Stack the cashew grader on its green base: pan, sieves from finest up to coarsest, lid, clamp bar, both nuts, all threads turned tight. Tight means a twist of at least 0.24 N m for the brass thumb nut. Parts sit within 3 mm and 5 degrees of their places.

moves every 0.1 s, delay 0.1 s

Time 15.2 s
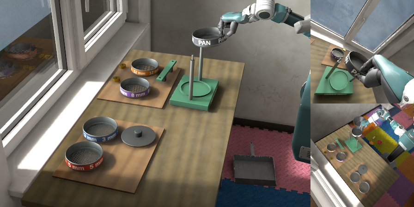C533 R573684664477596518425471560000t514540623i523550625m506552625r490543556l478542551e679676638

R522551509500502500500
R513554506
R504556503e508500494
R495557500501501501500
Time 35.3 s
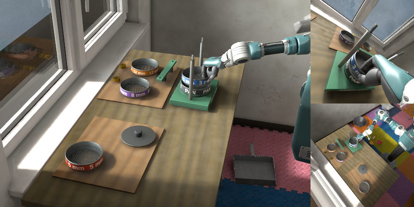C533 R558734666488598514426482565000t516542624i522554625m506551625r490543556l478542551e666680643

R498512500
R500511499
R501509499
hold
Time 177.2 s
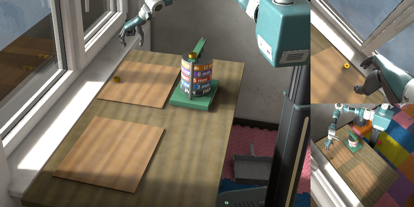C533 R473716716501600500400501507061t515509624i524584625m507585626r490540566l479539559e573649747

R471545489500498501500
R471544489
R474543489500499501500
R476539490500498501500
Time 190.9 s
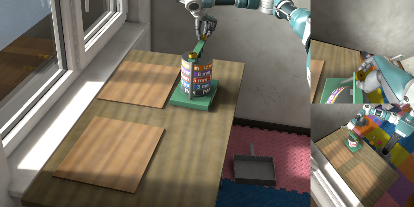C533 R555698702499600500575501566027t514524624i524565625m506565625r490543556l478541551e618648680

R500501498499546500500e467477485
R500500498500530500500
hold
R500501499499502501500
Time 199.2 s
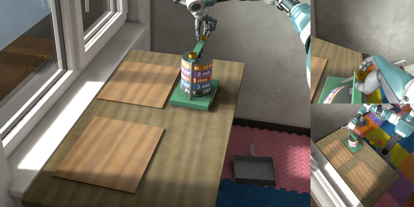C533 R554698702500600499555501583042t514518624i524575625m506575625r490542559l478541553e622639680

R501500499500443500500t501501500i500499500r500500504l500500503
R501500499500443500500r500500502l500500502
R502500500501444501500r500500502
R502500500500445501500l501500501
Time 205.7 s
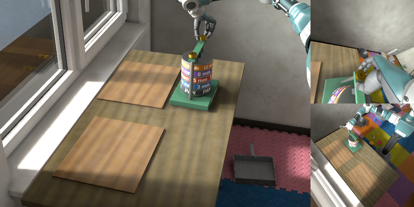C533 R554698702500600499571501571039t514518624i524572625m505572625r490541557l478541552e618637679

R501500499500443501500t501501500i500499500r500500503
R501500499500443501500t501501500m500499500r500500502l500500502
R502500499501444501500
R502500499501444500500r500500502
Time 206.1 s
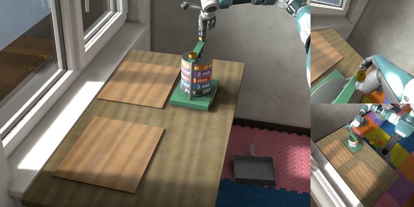C533 R554698702500600499497501600041t515518624i524575625m506575625r490540562l478540556e638646683

R501500499500445500500r500500502l500500502
R501500499500446500500r500500502e533517495
R501501500500449501500r500500502
R501501500499451501500l501499501
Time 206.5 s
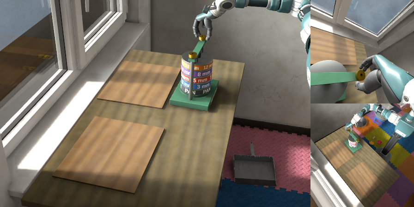C533 R554698701501600500427501568041t515519624i524575625m506575625r490540565l478540558e655656682

R501501500499453501500l501499501
R500500500499453501500
R500500500500452500500
R500500499500451500500
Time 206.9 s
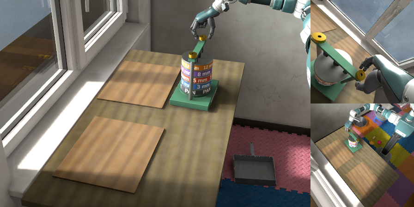C533 R554698702500600499400500506041t515519624i524575625m506575625r490540566l479539559e657657682

R500501499500449500500
R500500499500446500500
R500500499500444501500
R499499498500443501500
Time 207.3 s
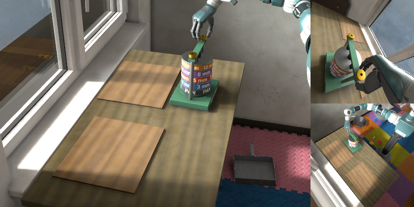C533 R555698702501600499421500439041t515519624i524575625m506575625r490540566l479539560e643649683

R500500498500445500500
R500500497500463500500
hold
hold
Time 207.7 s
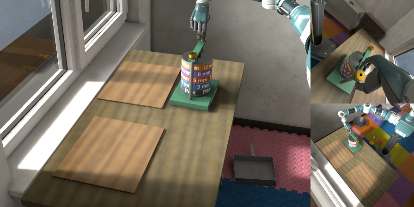C533 R553698702499600499480499402041t515519624i524575625m506575625r490540566l479539560e620644680

hold
R500501498
hold
R501500498t500505500i500495500m500495500
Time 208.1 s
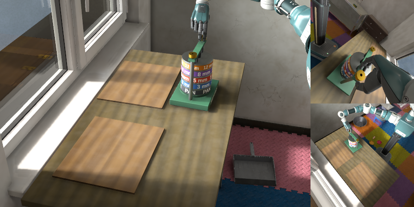C533 R554698702499600499482499402041t515519624i524575625m506575625r490540566l479539560e620644680

hold
R501500498i500495500m500495500
Rt500499500i500495500m500495500
R501500498500503500500i500496500m500495500
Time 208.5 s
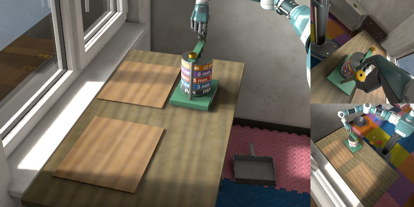C533 R554698702500600499482499402032t515522624i524570625m506570625r490540566l479539560e620644680

R501500498500509500500i500495500m500495500
R501500499500519500500t501509498i499497499m500497498r500500499
R501500500500533500500t502520496i499494498m500494497r500500497l500500498
R501500500500545500500t503529491i498489496m500490495
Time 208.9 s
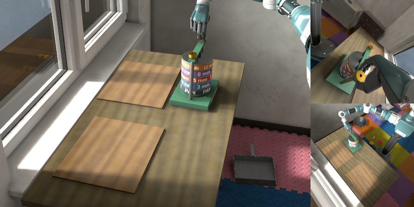C533 R554698701500600499469499405030t515521624i524566625m506566625r490540566l479539560e624645681

R501499499501552500500t502526492r500500497l501500497
R501499499500553501500t503526492i498486496m499488495r500500497
R500499499500552501500l501501497e546519496
R500499499500550501500r500500497
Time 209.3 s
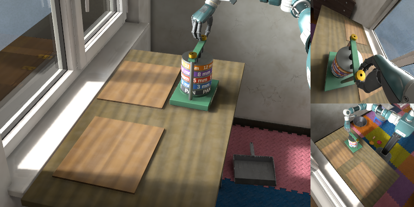C533 R554698702501600500415500447026t514525624i524567625m506566625r491540562l479539556e646650683

R500499499500548500500
R500499499500547500500m500488496r499500497l500500498e517507496
R500499499500546500500
R500499500500546501500r500501498l500500498
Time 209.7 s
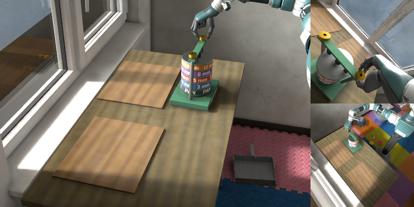C533 R554698702501600499401501513026t515525624i524566625m505566625r490540559l479540554e657655682

R500499500500547500500
R500499500500550499500
R500499500500552499500r499501499l500501499
R501499500501554500500
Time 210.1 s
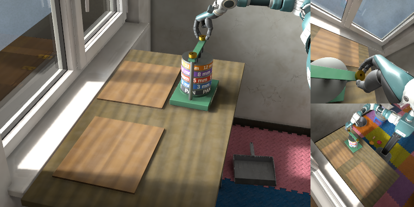C533 R554698702500600499430501572026t515524624i524566625m505565625r491541557l479540552e655654682

R501500500501555499500
R501500500500556499500r500502499l500501499
R501500499500556499500e448482496
R501500499500556499500
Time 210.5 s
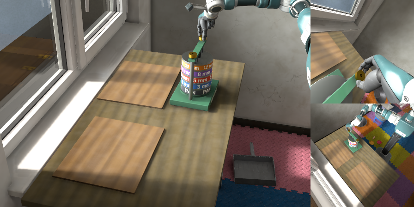C533 R554698702499600499500501600026t514524624i524566625m505565625r490542556l478541551e639649683

R501499499500556498500
R502500499499556498500e454492489
R502500498499556499500e457489487
R502500498499556499500e460482484
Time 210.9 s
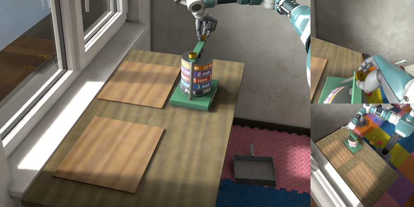C533 R554698702499600500570501571026t514524624i524566625m505565625r490543556l478542551e619643680

R501499498500548499500e466482484
R501499499500527499500
R501499499500509500500
hold
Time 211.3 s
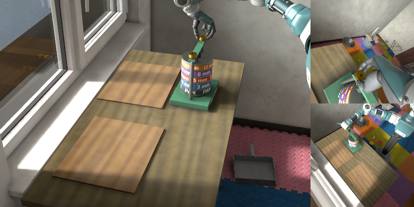C533 R554698702500600500599500516026t514525624i524566625m505565625r490543556l478542551e607638675

hold
Rt503516496i499492498m501493497
R500500498t501503500i500499500m500499500
R500500498500499500500t500499500i500501500m500501500
R500500498500496500500t500499500i500501500m499501500
R500500499500481500500t500498500i500501500m500501500
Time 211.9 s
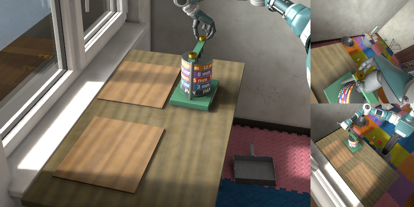C533 R554698702500600500599500515029t514523624i524567626m505567626r490543556l478542551e606638674

R501500499500465500500t500498500i500502500m500502500
R501500499500454500500t500495500i499506500m500507500r500498502l500499502
R501500499500448500500t501497500m501507499r500499504l500499503e537500512
R501500498500446500500m501504500r500498507l501498506
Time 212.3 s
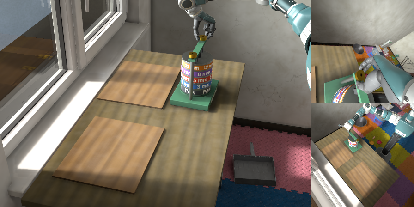C533 R554698702500600500584500555035t514520624i524571626m505571626r490543556l478542551e614637677

R502500498500446500500t501500500m501501500l501499503
R501500499500446500500r500500504
R501500499500445500500r500500502l500500502
R501500499500445500500r500500502
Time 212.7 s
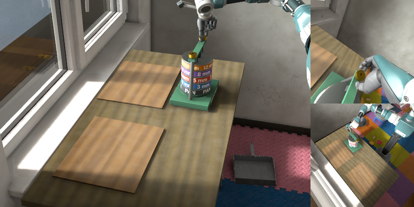C533 R554698702500600499521501598041t515519624i524575626m506575625r490541563l479540556e632642682

R502500499500446500500
R502500499500446501500r500500502l500500502
R501500499500449501500r500499501
R501500500500467501500
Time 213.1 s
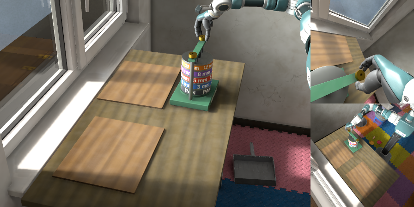C533 R554698702500600499446501584041t515519624i524575626m506575625r490541565l478540558e651655683

R500500500500487501500
Rl501499501
R501501499
Rt500503500i500496500m500497500
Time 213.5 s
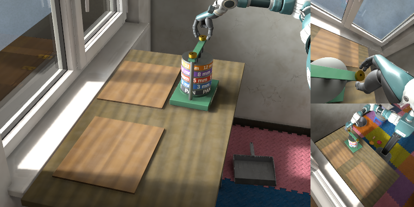C533 R554698702499600500423499564041t515519624i524575626m506575625r490540566l478539559e656658682

R500501499t500505500i500494500m500495500
R499502499i500494500m500495500
R499502500500501499500t500504500i500494500m500495500
R500501500500502499500t500499500i500494500m500495500
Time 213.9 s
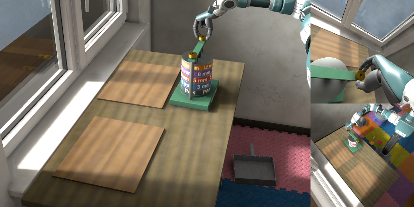C533 R554698702499600500424500565033t515522624i524569626m506570625r490540566l479539560e656658682

R501500499500506500500i500498500m500495500
R501500499500514500500t500501500i500497500m500499500
R501501499500528500500t501512498i499493498m500496498r500500499l500500499
R501501499500541500500t502521495i498488496m500491496r500500497l500500497
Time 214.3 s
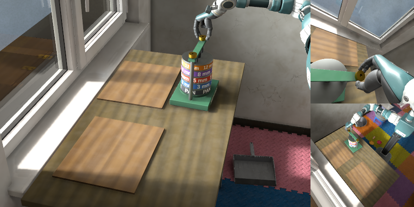C533 R554698702500600499430500572031t515521624i524567626m506567626r490540566l479539560e655657682

R501501499500548500500t503524493i498486495m500489495l501500497
R501500499500550500500r500500497
R501500499500551500500t503524493i498486496m499489496r500500497l501501497
R501500499500551499500t503526492i497485495m499488496e454478496
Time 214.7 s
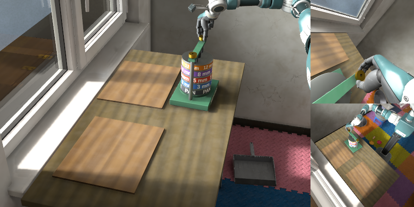C533 R554698702499600499487501599027t514524624i525565626m506566625r490540563l479539557e642649683

R502500498500551499500t504527492r500500497l500500498
R502500498500551500500t504524493i497487496m500490496r500500497l500500498
R502500498500551500500t503519495i498489497m500492497l500500498e458489489
R502500498500551500500r500501498l500501498
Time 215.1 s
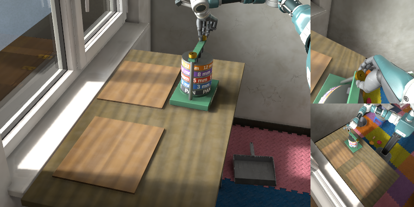C533 R555698702499600499556501583026t514524624i524565626m506565625r490540559l479539554e623642681

R502500498500551499500t503521495i498488497
R502500498500548499500t504519495l500501499e468494487
R501500498501531500500t506522494i498488496m500491496r499501499l500501499
Rt508525493i497487496m500490496
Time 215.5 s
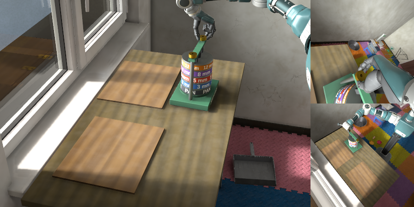C533 R555699702500600499597500525026t511524624i525564626m506565625r491540558l479540552e608639676

R502499498500496500500t510526492i497486495m499488495r500501499l500501499
Rt511526492m499489496r500502499
Ri497485495
hold
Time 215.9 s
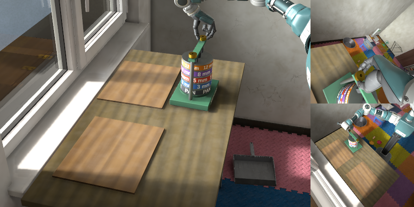C533 R555698702500600500598500520026t511524624i525565626m506565625r490542556l478542551e607638675

hold
R501500500500512500500t510528492i497484495e491496495
R501499500500522500500e485495492
R501499500500518500500t512528491
hold
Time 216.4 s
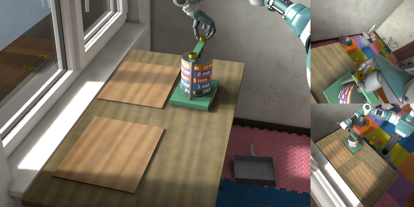C533 R555698702501600499600499506025t510525624i525564626m506565625r490543556l478542551e605637673

hold
R501500500501509500500t515527491i496484494e494497496
R501500500501515500500
R501499500501512500500t517527491i496483494
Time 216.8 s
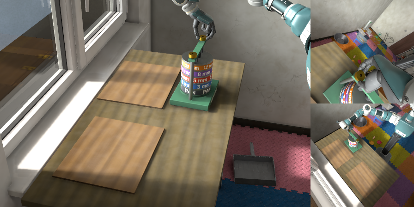C533 R555698702501600499600499497024t509525624i525565626m506564625r490543556l478542551e603637672

hold
R502499500500502501500
Rt518527491
hold
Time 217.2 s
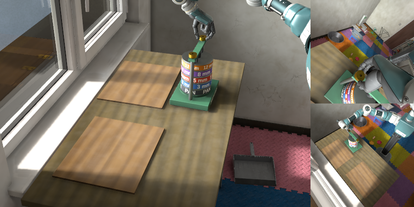C533 R555698701500600499599499487024t509525624i525565626m506564625r490543556l478542551e602637672

R501500499500500500500
hold
hold
Rt518528490i495482493
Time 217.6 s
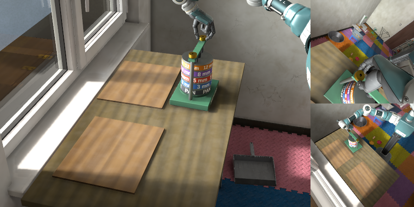C533 R555698701500600499599500488025t510525624i526565626m506564625r490543556l478542551e602637672

Rt514524493i496484495m500492497
Rt507510498i498493498m500497499
R502499502501502500500t499500500i501500500m500501500e496497498
R502499502501502499500t500499500i501501500m500501500e495497497
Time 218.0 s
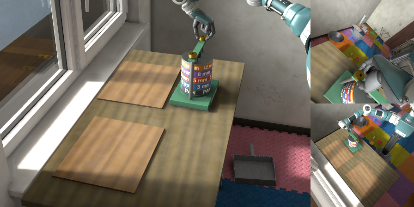C533 R555698701500600499599500488025t510524624i525565626m506564625r490543556l478542551e602637672

Rt501499500i500502500m500502500e495499498
Rt502499500i500502500m500502500
R501499499t502497500i500505500m500504500
R501498499500499501500t505493500i499510500m500510500r500498503l500499501
